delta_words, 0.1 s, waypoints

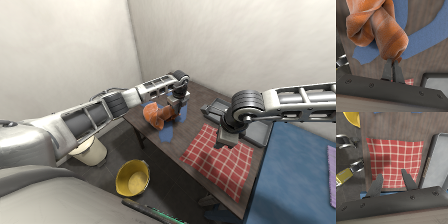R 195 393 212, 5 99 13, 39 -14 91, 50. L 53 472 429, 0 100 0, 80 0 59, 5. Base. Head 18 48. Camera 1354, 0 74 67, 100 0 0

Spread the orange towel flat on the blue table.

R right 0 tipaway 1 L left 14 up 33 away 7 tipaway 0 close 1 B500500500 E497499
